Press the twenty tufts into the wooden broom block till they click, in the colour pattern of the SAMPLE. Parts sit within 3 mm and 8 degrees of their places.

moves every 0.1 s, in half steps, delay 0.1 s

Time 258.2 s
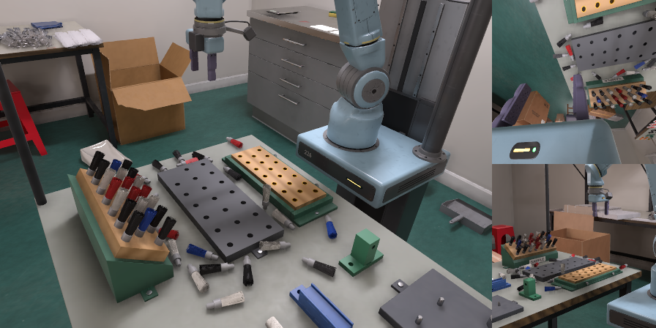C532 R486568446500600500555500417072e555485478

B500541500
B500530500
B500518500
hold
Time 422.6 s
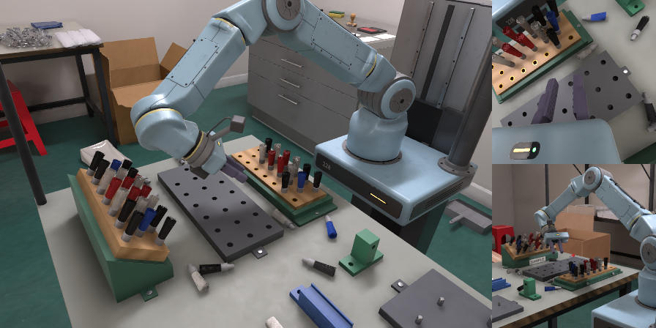C532 R505602394575566510516497401025e519528439

R467506404495496536500
R467512402495496536500
R467520404494496535500
R466530407496496534500
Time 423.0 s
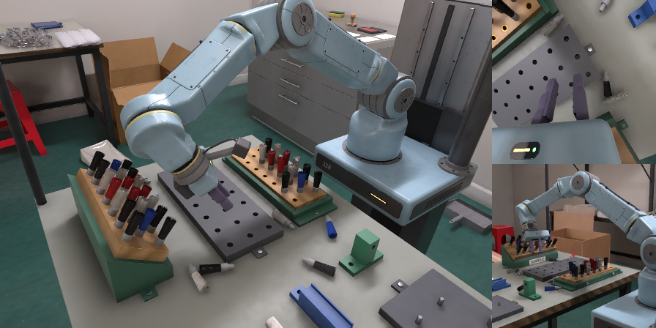C532 R499603376557581510520498402025e523532425

R471538416496496531500
R477540434497496525500
R483536455496498518500
R489526476497500510500
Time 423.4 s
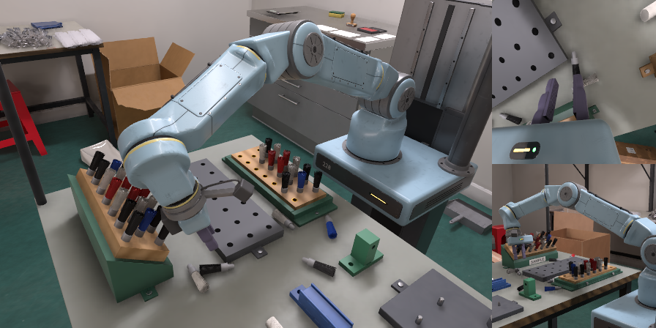C532 R493610358538592509524500403025e526541412

hold
hold
R498500501
hold
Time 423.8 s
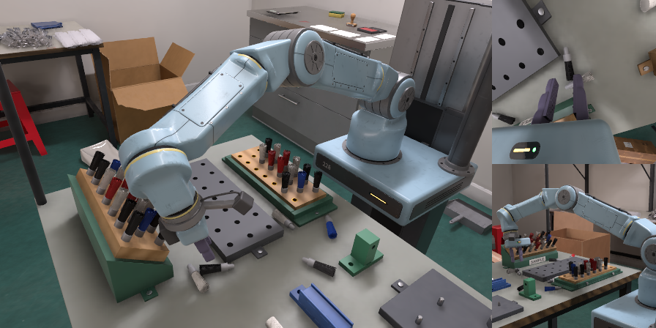C532 R491613355534594508524500403025e526544410

hold
R507522502500506500500
R510542503500512500500e490502513
R510544503500510500500
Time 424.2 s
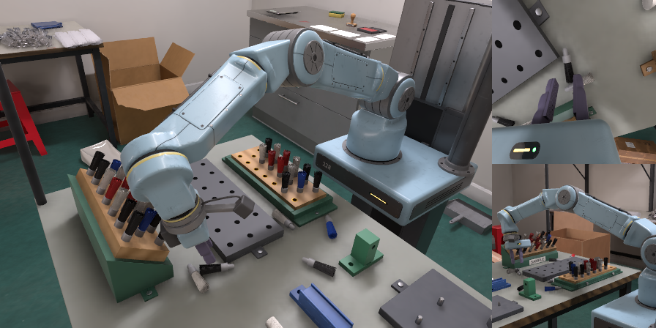C532 R492616355534594507521500402025e526544410

R510536503
R508532501
R504528502
R501518502
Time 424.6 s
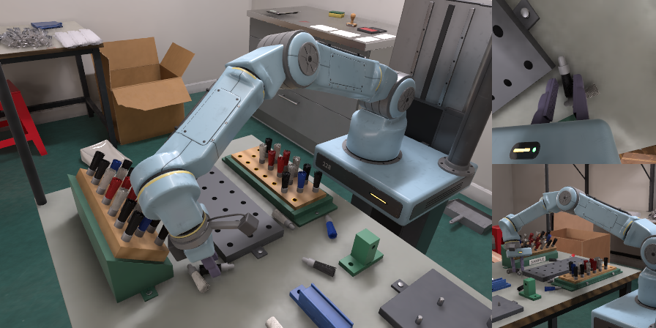C532 R494623355534594506518500402025e524546412

hold
hold
R502504499500500500475
hold
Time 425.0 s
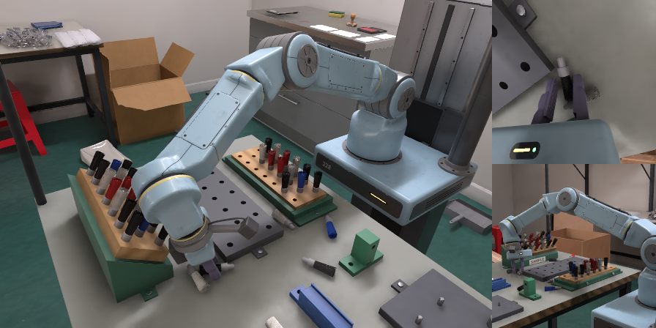C532 R494625356534594506518500402025e524546411

hold
hold
hold
hold
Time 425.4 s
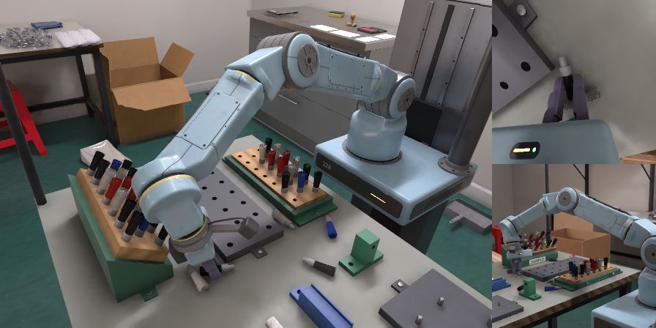C532 R494625356534594507518501402014e524546411

hold
hold
R501482502
R501460504500502500500
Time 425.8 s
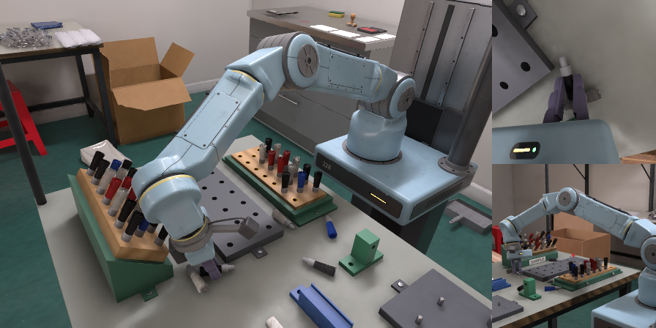C532 R494625356534594507518501402013e524546411

R501444512500510500500
R505448519500518500500
R509460531500528500500
R511472537500534500500
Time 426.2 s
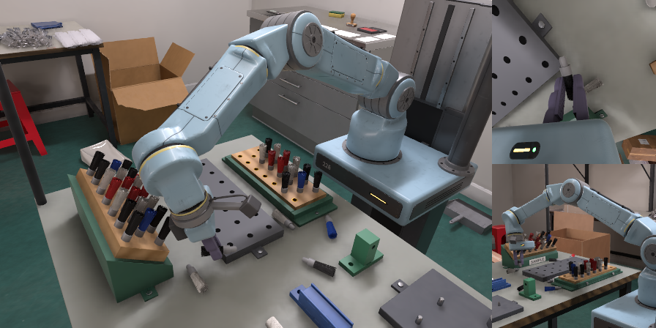C532 R495615359534594503508500400013e526538415

R512486541500536500500
R512496541500536500500
R512502541500538500500
R511506540500536500500
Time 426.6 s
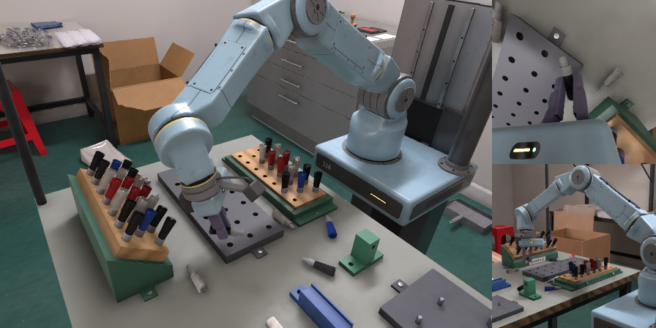C532 R498612368533594493480500402013e527526424

R510518535500532500500
R507528532500528500500
R506530524500520500500
R505528516502514499500
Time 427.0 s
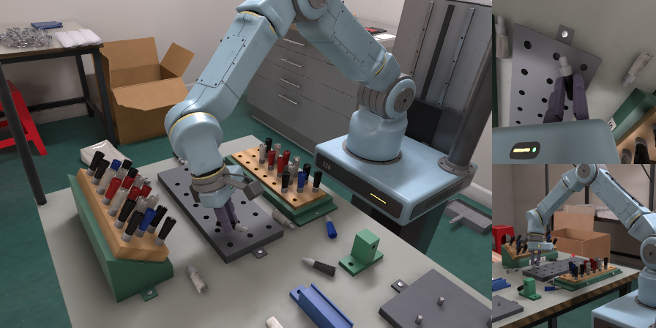C532 R500617375531594486458500409013e529520430

R503520508
R500512503500502500500
R500506500
R500502500
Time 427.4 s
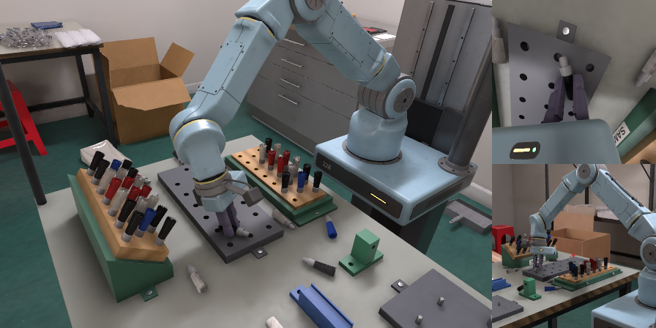C532 R500620377530594485454501411013e528520431

hold
hold
R500500500500500500512
hold
hold
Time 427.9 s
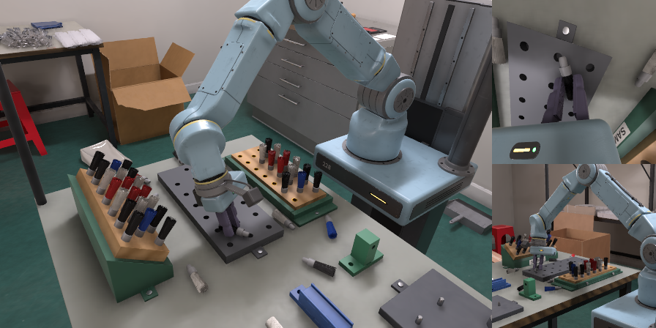C532 R500620377530594485454501411014e528520431

hold
R499498498
R498492494
R496482495496500495500
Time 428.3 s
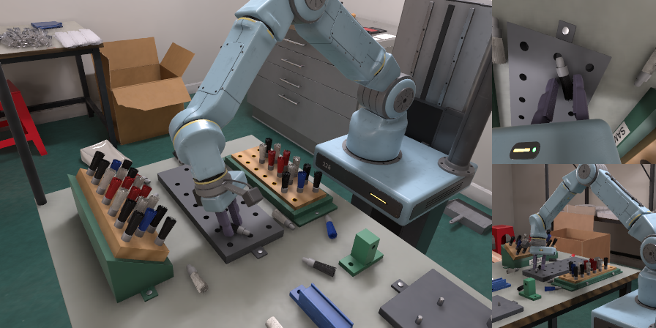C532 R500620376530594485454501411025e528520431

R493466500494500489500
R489458506491498482500
R486454505488498474500
R483462508484500469500
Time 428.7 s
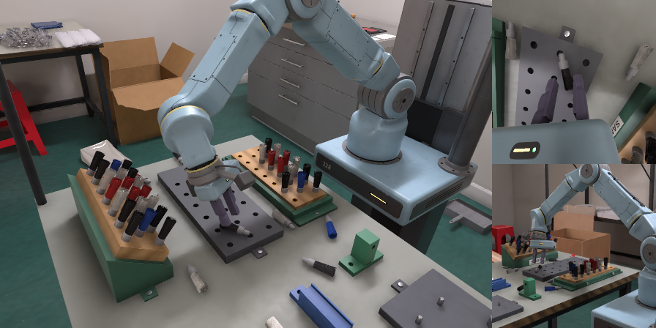C532 R498612376540590480455500411025e526520434

R483474508484500469500
R485490507484498469500
R486498505486498473500e458548525
R489506506489500479500
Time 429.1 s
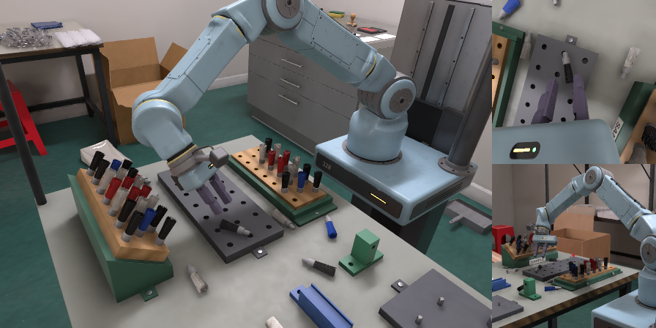C532 R495608378557578472455500411025e518527440

R492512503492500486500
R496512501497500492500
hold
R500500500499500498500
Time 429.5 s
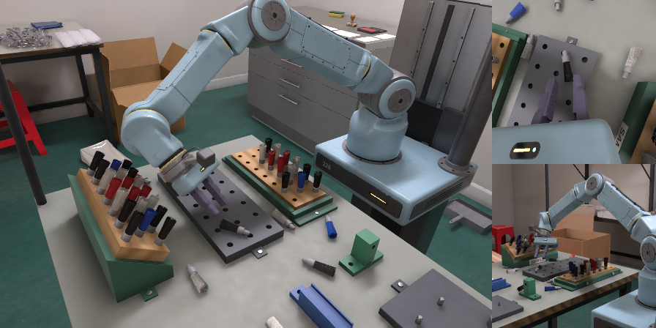C532 R493610379565569468455500411025e513534443

hold
hold
R516516498
R531534494
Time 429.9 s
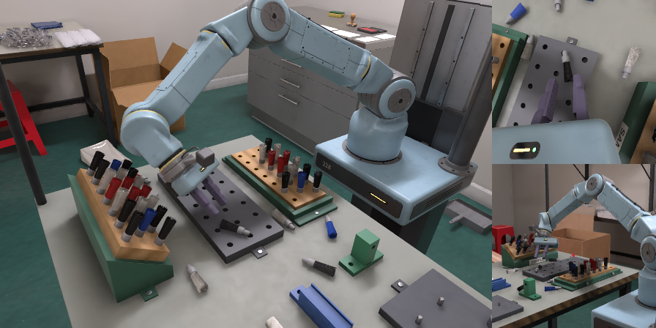C532 R493610379566568467455500411025e513535443

R531538491
R522530493
R515526493
R511524494
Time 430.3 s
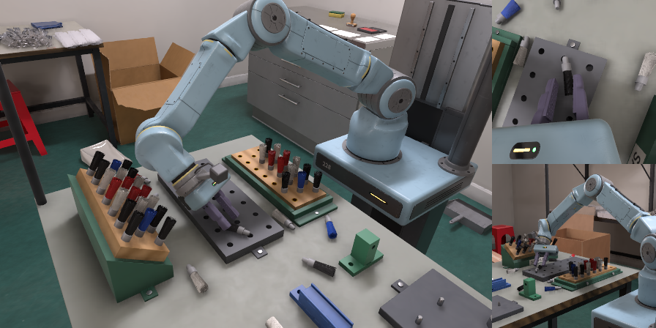C532 R500617377566568467455500411025e513535442

R505516496
R503508500
R500504500501500502475
hold
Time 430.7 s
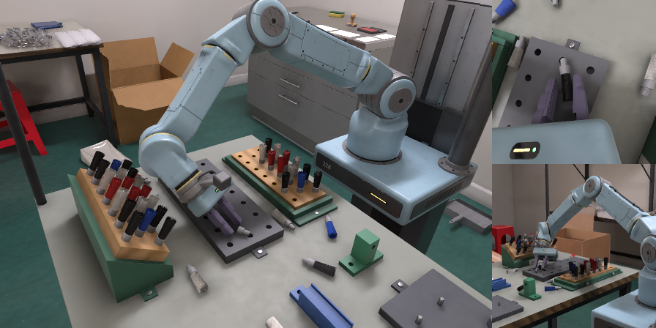C532 R501620377566568467455500411025e512537441

R500504500
hold
hold
hold
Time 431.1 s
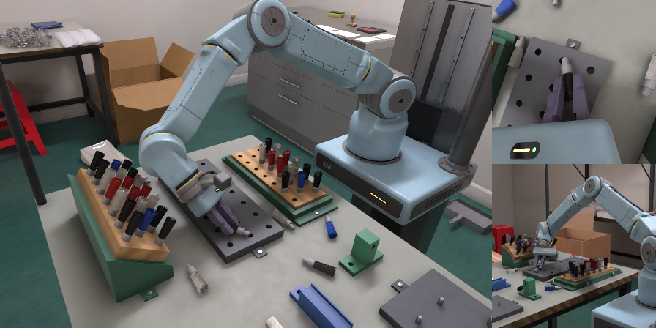C532 R501620377566568468455501411014e513536441

hold
hold
R500482500
R503460500501502502500
R508446507508506504500
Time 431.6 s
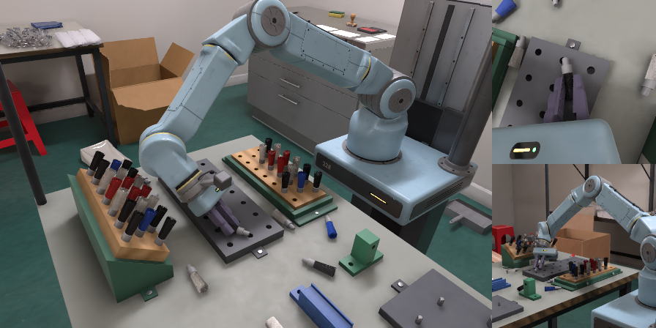C532 R501619377566568468455501410013e513536441

R510450510515508509500
R515462513521512514500
R522478516526516518500
R523490517527518519500
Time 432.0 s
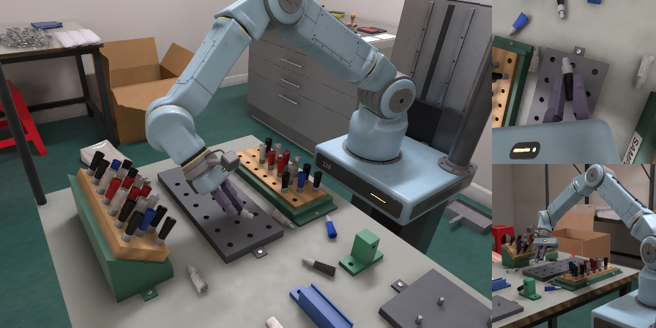C532 R503608379559575471450506414013e521523441

R522496519527518519500
R521500517529518518500
R521500517529518518500
R522500519529518518500
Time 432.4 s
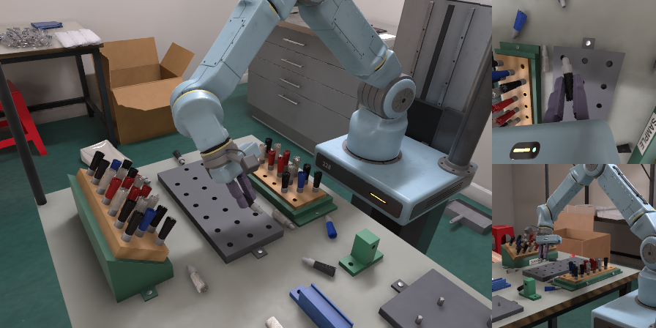C532 R508607382544588481437515424013e532512437

R523500520527518519500
R523500517527518519500
R523500517529518518500e547478476
R522500519529518518500
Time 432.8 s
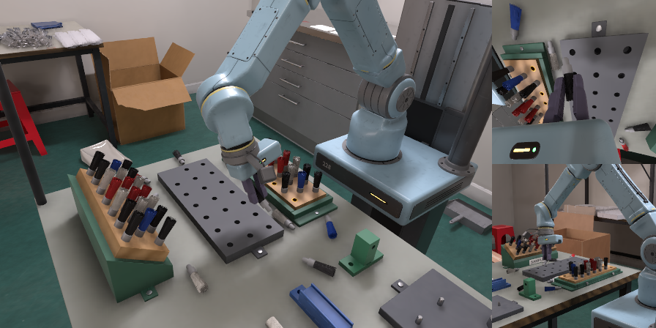C532 R513607386529595495425520437013e544505431

R522500519527518519500
R523500517530518520500
R522500519530518520500
R523500520529518518500
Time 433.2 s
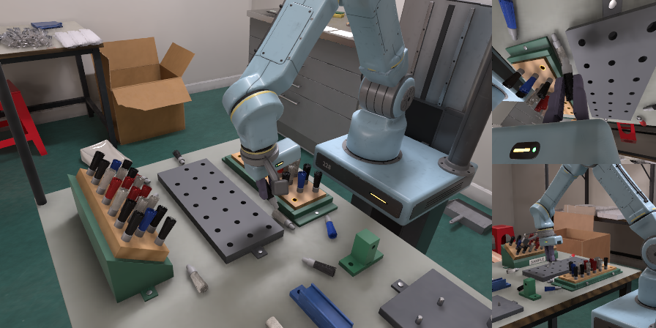C532 R518607390516598513414521453013e554502425

R523500520527518519500
R523500517527518519500
R523500517529518518500
R523500520529518518500
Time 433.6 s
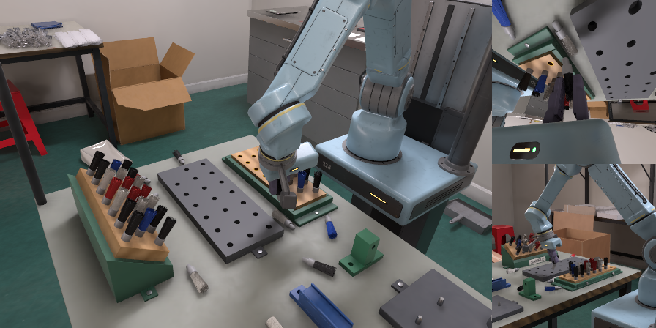C532 R522607394507595530407517467013e563502418

R522500519527518519500
R525498519527518519500
R523498517529518518500
R522500516526516518500
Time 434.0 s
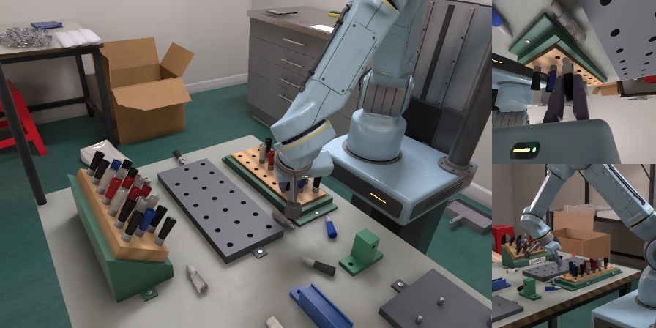C532 R527607398499587549402508483013e571504410

R518502514521514514500
R513508510516512511500
R508512507510508507500
hold
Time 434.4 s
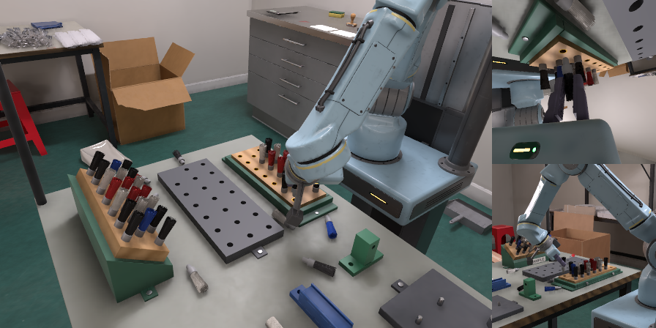C532 R532607402496576565400498496013e575508404

R501502502503500500500
hold
hold
R502504499
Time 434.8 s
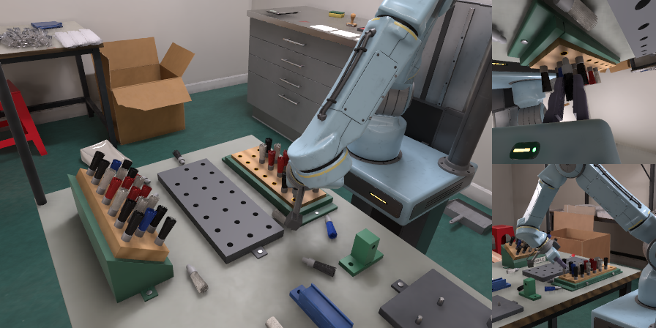C532 R532608402496574567400496497013e576509402

R502510499
R502512499
R500512500
R500514500
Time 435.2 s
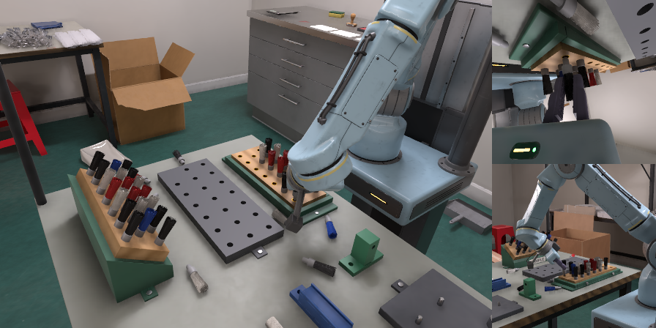C532 R532610402496574567400497498013e575510402

R500516500
R500518500
R500518500
R502518499
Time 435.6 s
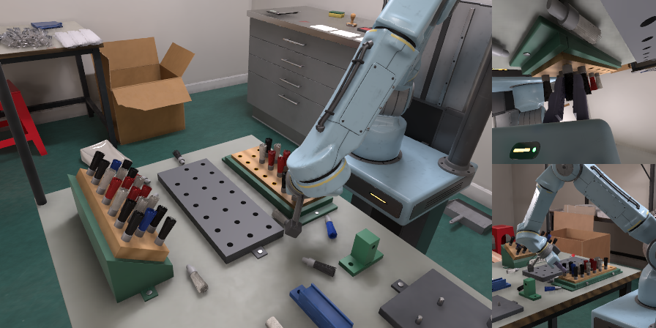C532 R532613402496574568400496498013e575512400

R500522497
R500524497497500500500
hold
hold
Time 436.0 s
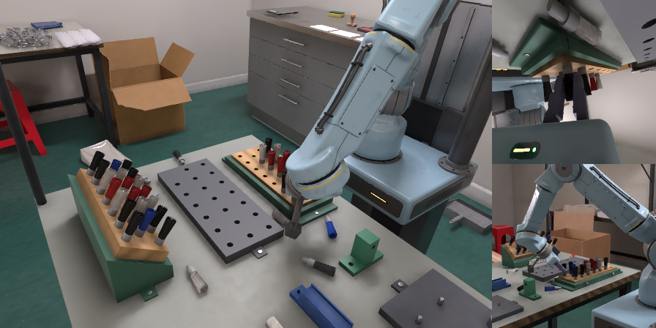C532 R532613402497573568400497498013e574513399

R500510500e495498506
R500500500
R500498500
hold
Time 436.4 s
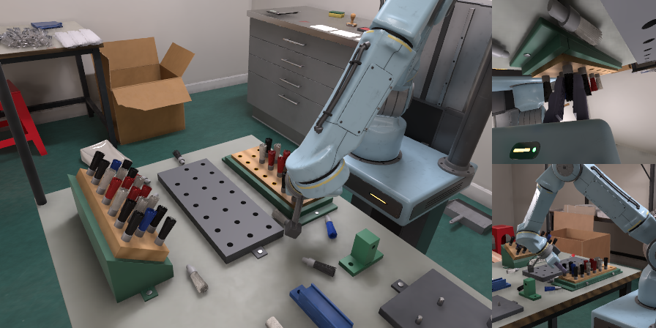C532 R532613402497574567400498498013e574512401

hold
R499498498501500502512
hold
R502498499
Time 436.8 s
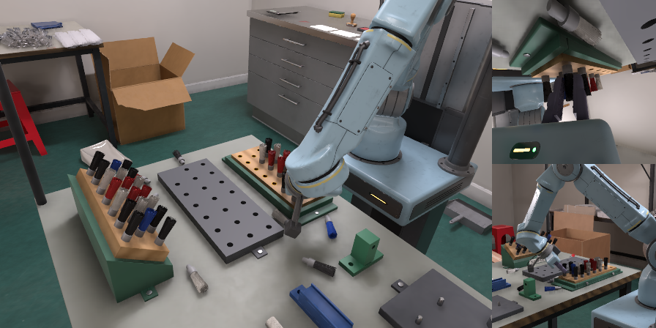C532 R532613402496574567400497498019e574512401

hold
R500496500
R496492501499500498500
R493480500
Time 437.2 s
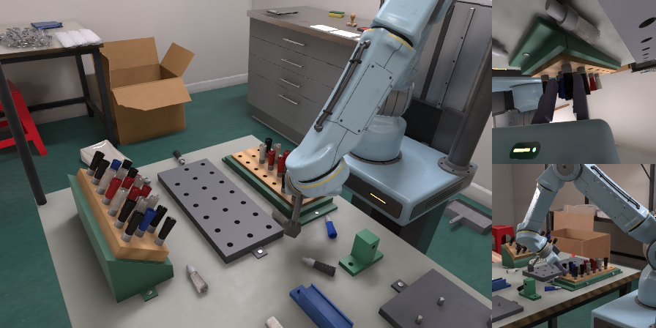C532 R532613402496574567400497497025e574512401

R496466501
R502458499
R506456495497500500500
R519474478492502499500
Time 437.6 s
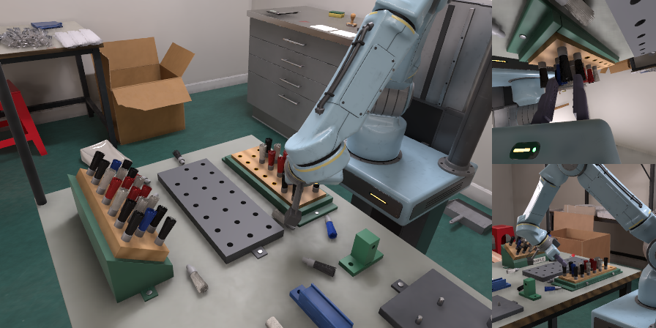C532 R531606402497574567400498498025e575508404

R539502459483502498500
R556526442475502497500
R564538433468504497500
R558542438470504498500
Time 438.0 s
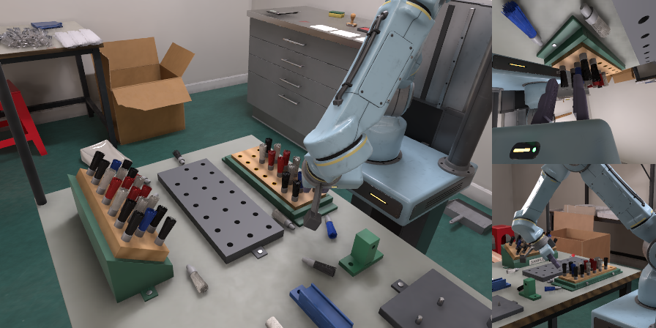C532 R540606392499584555400499499025e578505406

R543536454478502497500
R525526473486500498500
R510512490
hold
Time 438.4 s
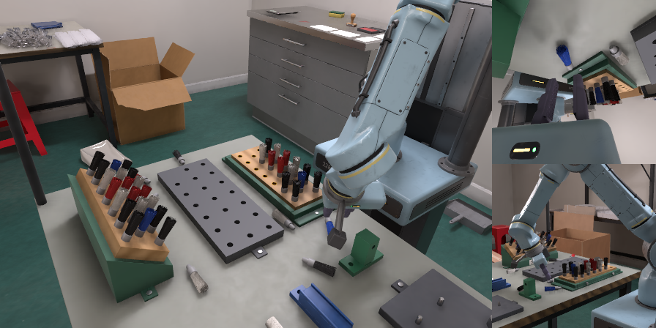C532 R548613384500590543400500501025e581505405

hold
hold
R498518507
R498538514
R499544516
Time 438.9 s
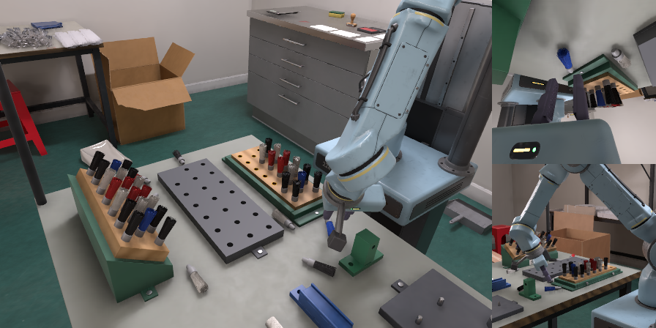C532 R548616385500590543400500501025e580506405

R500536513
R500530510
R499526506
R501518504e488508494
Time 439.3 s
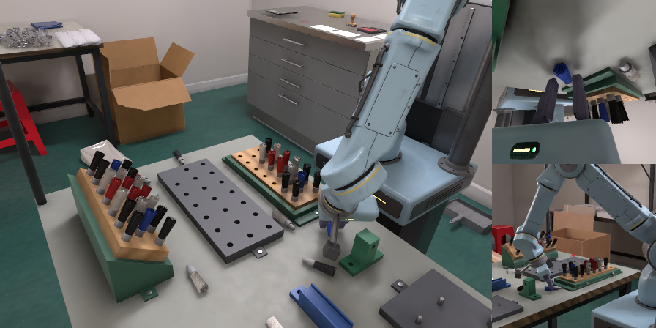C532 R548623387500590543400500501025e579510401

hold
R500502500
hold
R500502500500500500475
hold
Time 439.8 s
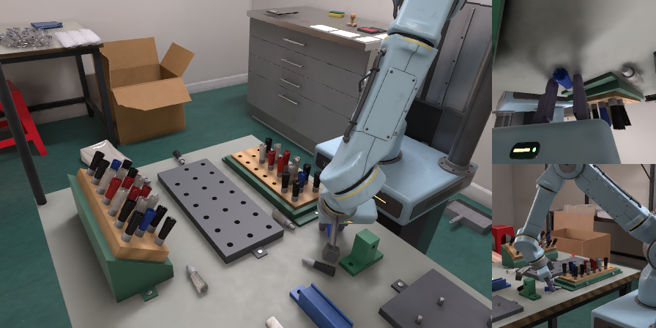C532 R548625387500591543400500501025e577511400

hold
hold
hold
hold
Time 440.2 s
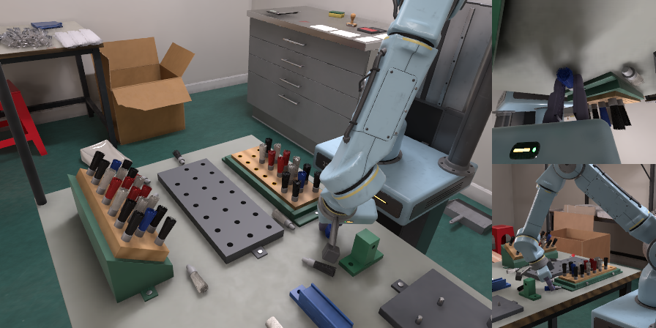C532 R548625387500590543400500501014e577511400

hold
hold
R498482501
R498460504497498500500
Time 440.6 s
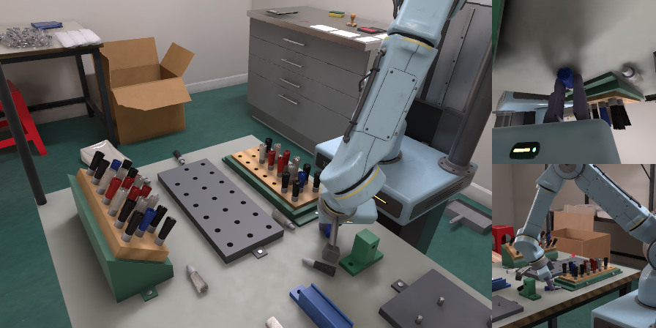C532 R548625387500590543400500501013e577511400

R493442513490496497500
R486434524484494495500
R477430536475492491500
R473428541469490489500
